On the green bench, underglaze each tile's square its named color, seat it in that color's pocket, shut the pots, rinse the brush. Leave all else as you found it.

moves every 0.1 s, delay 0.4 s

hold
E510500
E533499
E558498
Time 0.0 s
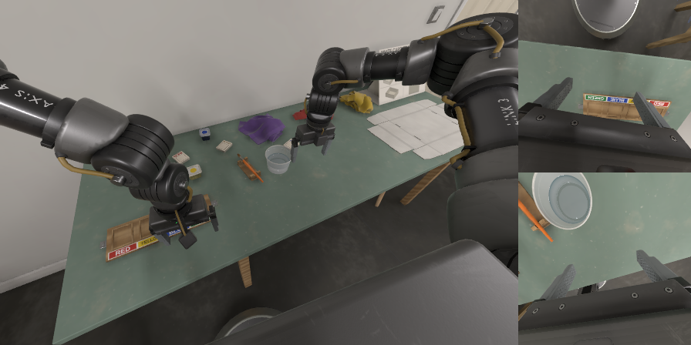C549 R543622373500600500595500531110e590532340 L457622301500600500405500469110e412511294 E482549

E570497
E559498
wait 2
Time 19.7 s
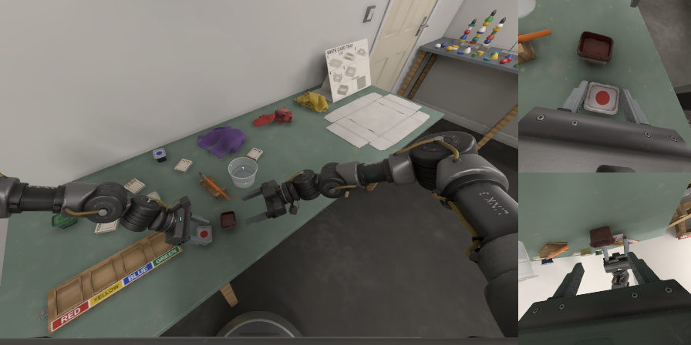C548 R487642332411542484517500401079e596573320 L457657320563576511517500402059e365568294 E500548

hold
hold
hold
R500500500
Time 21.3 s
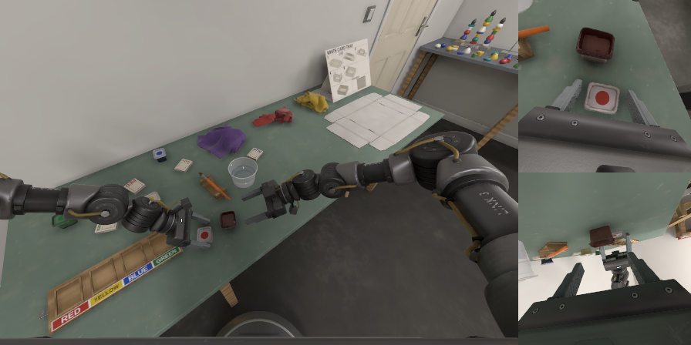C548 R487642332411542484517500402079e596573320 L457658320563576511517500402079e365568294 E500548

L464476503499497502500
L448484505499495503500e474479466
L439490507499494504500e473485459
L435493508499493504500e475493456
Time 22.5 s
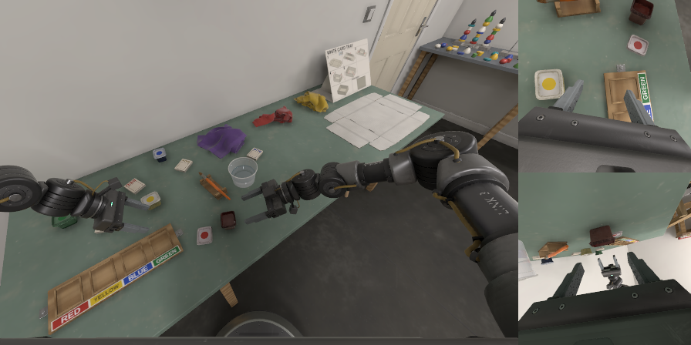C548 R487642332411542484517500402079e596573320 L404642326552583520536499407074e344554261 E500548

L435493508498494504500
L434493508498494504500
L435493509498493504500
L435493509498493504500e505491519
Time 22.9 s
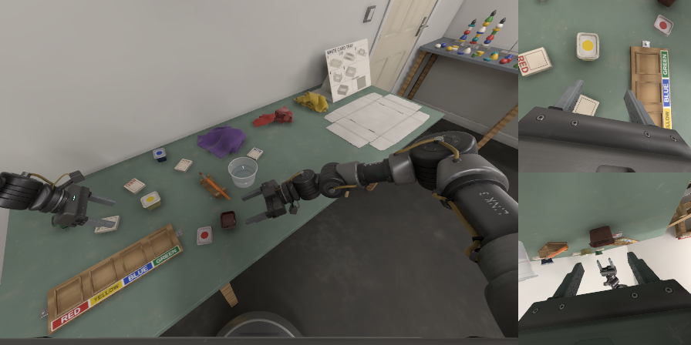C548 R487642332411542484517500402079e596573320 L377639328546586523545499411074e343553255 E500548

L437493508498493504500
L445493507498494504500
L457496505498496504500
L476498504499498503500
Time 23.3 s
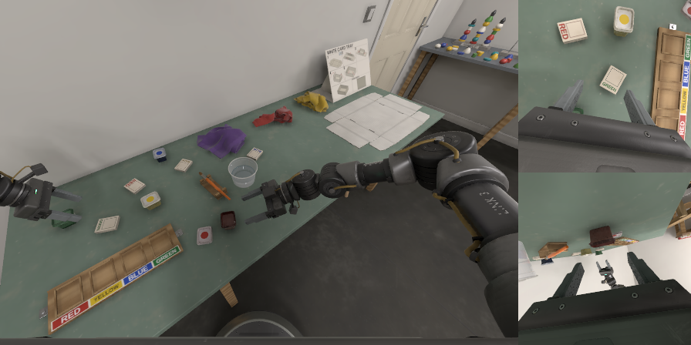C548 R487642332411542484517500402079e596573320 L350636331540588524553499416074e344552258 E500548

L491499503
hold
hold
hold
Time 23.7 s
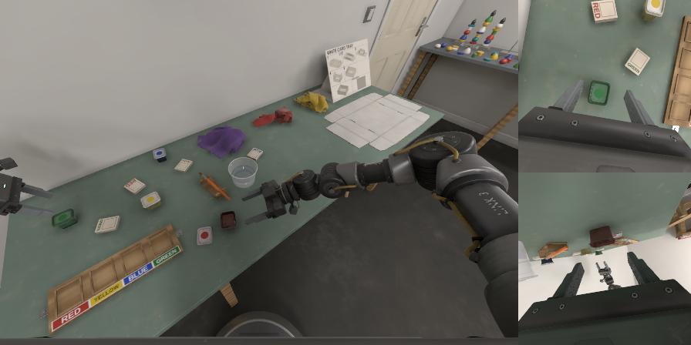C548 R487642332411542484517500402079e596573320 L333634333535590525559499419074e347550267 E500548

hold
L503515500
L505529500
L506534500
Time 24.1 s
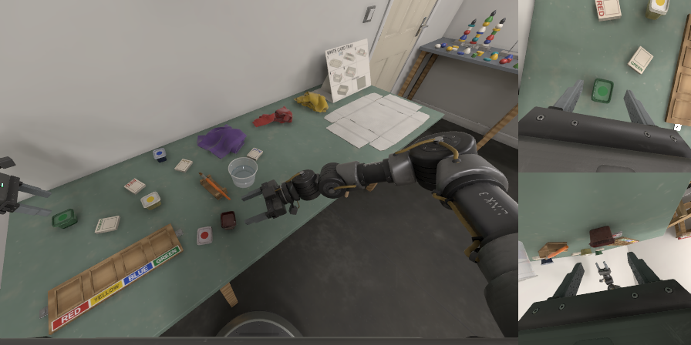C548 R487642332411542484517500402079e596573320 L332634333534591525559500419074e347550268 E500548

L505529502
L505524502
L504519501
L502511501
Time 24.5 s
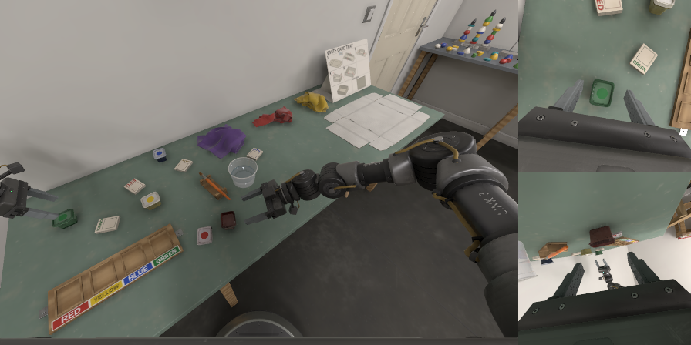C548 R487642332411542484517500402079e596573320 L334643334534591525559500419074e347554269 E500548

hold
hold
hold
L501499500500499500460
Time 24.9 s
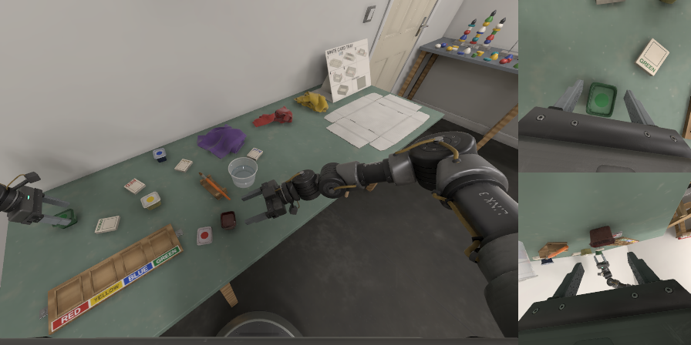C548 R487642332411542484517500402079e596573320 L335651334534591525559500419074e348558270 E500548

L501499500500499500460
L500500500500500500460
L500500499500500500460
L500500499500500500460
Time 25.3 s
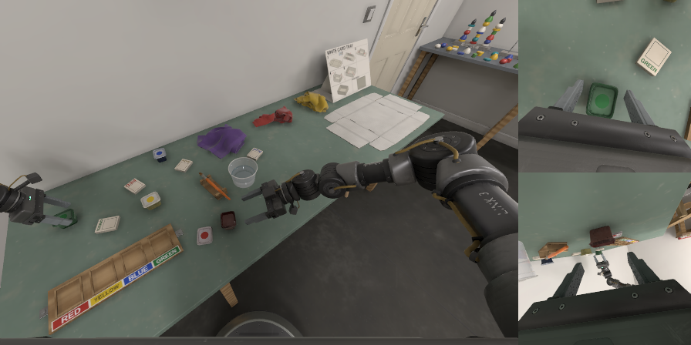C548 R487642332411542484517500402079e596573320 L335651334534591525559500419074e348558270 E500548

L500500500500500500490
L500500500500500500490
L500500500500500500490
hold
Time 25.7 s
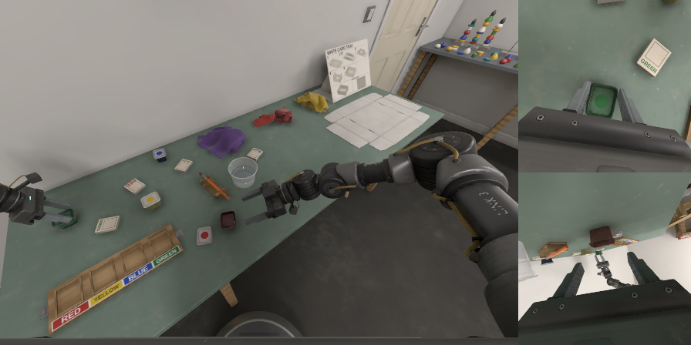C548 R487642332411542484517500402079e596573320 L335651334534591525559500420050e348558270 E500548

hold
hold
hold
L500489500
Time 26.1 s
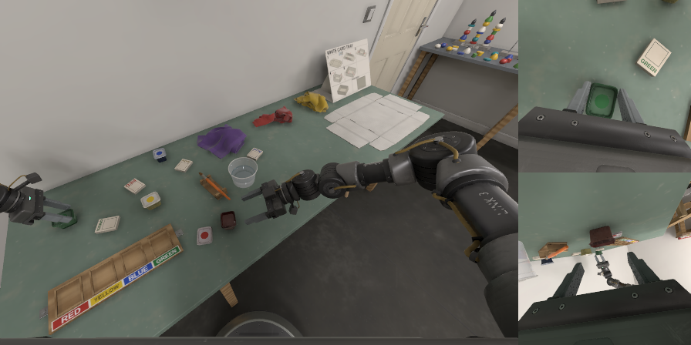C548 R487642332411542484517500402079e596573320 L335651334534591525559500420050e348558270 E500548

L500477500
L501468500
L501465499
L501460500
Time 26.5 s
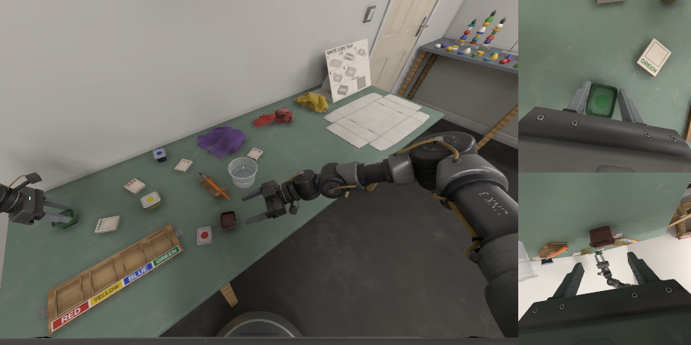C548 R487642332411542484517500402079e596573320 L335650334534591525559500420050e348558270 E500548

L501458500
L500460500
L500467500
L500480500
